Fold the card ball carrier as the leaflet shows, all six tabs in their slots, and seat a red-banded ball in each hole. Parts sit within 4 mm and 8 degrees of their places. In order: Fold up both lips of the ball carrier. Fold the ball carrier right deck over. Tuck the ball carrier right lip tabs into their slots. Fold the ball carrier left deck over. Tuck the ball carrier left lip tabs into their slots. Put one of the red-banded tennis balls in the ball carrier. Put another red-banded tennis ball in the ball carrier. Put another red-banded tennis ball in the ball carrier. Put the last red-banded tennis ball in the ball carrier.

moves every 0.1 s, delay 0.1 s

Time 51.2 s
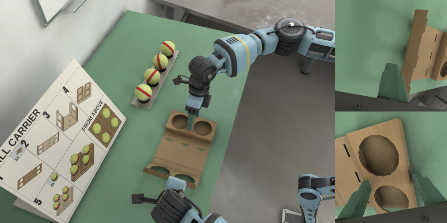C553 R521717403490596473534529590070e598656445 L501709335508582556531444577000e561663267

L494513505504503490500
L496508503502502493500
R500500500 L498503501
L499501500500500499500
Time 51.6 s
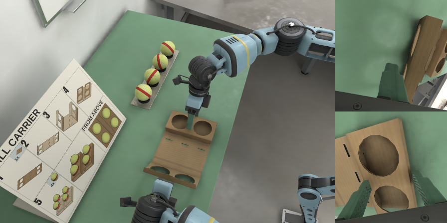C553 R521717403490596473534529590070e598656445 L498713337521577560527436572000e559666278

hold
hold
R500502499507500497500 L501500504
R500504499513500495500 L502500508
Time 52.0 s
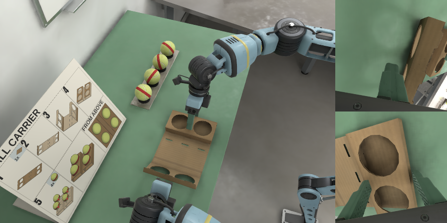C553 R521717403490596474534528590070e597656443 L498714337522577560526436572000e559666280

R500504498511500496500 L503499513
R500505500 L505496517500500500510
R500505501 L506493521500500501508
R500507501 L507493521499500501531
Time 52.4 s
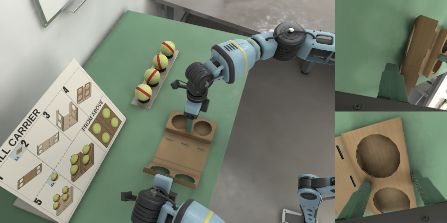C553 R521719402495599486535515592070e595655438 L500713342522577560526436572003e559665281

L507499521496500502500
L507505522493500502540
L507510524491500503540
L506508523490500504540
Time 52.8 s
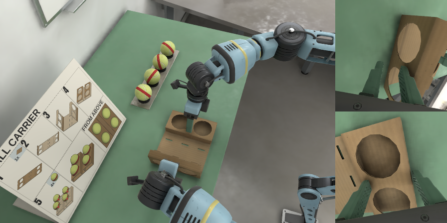C553 R521719402494599485535516592070e595655438 L504712352520581555528442577041e558664284

L506507521491500503534
L506505520493500502521
L505506517495500502500
L504506514497500502500
